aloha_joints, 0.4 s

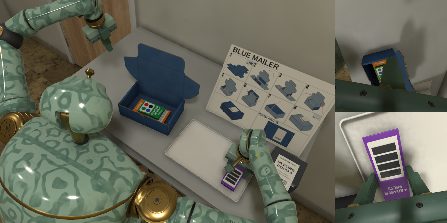R joints 113 84 -95 120 -124 107 11, 450 -398 803, 0 1 -100, 13 99 1, 55. L joints 144 45 -98 94 150 -115 155, 570 227 1035, 18 -11 -98, 90 -38 20, 0. Torso joints 142. Base. Camera -46 -354 1701, 54 28 -80, 48 -88 2
[2.512, 0.791, -1.703, 1.638, 2.620, -2.014, 2.702, 0.00, 1.978, 1.461, -1.666, 2.103, -2.164, 1.863, 0.184, 0.50, 0.142, 0.000, 0.000, 0.000]

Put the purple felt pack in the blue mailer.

[2.511, 0.790, -1.704, 1.637, 2.619, -2.014, 2.701, 0.00, 2.027, 1.457, -1.621, 2.097, -2.167, 1.975, 0.128, 0.44, 0.142, 0.000, 0.000, 0.000]
